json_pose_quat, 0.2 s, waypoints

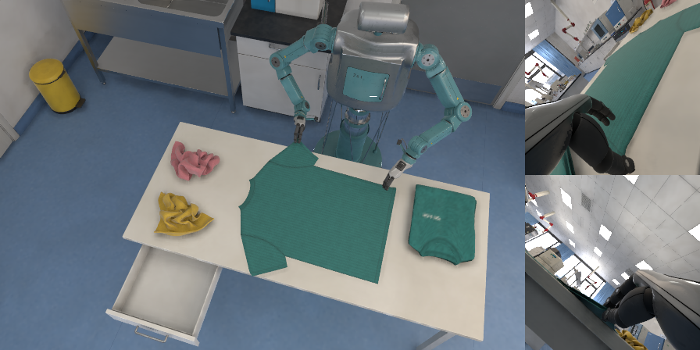R 377 -262 839, 88 8 -47, 47 4 88, 0, tips 14 39 125, 22 48 125, 3 47 125. L 508 225 867, 9 -4 -100, -89 45 -10, 71, tips 15 -4 124, 21 -90 126, 4 -89 126. Base. Camera 1680 5 2678, -49 -18 -85, -29 96 -3
{"right": {"position": [0.377, -0.262, 0.839], "rotation": [0.348, 0.579, 0.632, 0.380], "gripper": 0.000, "thumb": [0.014, 0.039, 0.125], "index": [0.022, 0.048, 0.125], "middle": [0.003, 0.047, 0.125]}, "left": {"position": [0.508, 0.225, 0.867], "rotation": [0.029, -0.524, 0.850, -0.039], "gripper": 0.071, "thumb": [0.015, -0.004, 0.124], "index": [0.021, -0.090, 0.126], "middle": [0.004, -0.089, 0.126]}, "base": [0.000, 0.000, 0.000]}

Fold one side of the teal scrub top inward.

{"right": {"thumb": [0.019, 0.076, 0.106], "index": [0.017, 0.025, 0.112], "middle": [0.006, 0.035, 0.118]}, "left": {"position": [0.510, 0.223, 0.869], "rotation": [0.020, -0.456, 0.889, -0.035], "gripper": 0.070, "thumb": [0.015, -0.005, 0.125], "index": [0.021, -0.089, 0.126], "middle": [0.004, -0.090, 0.126]}}
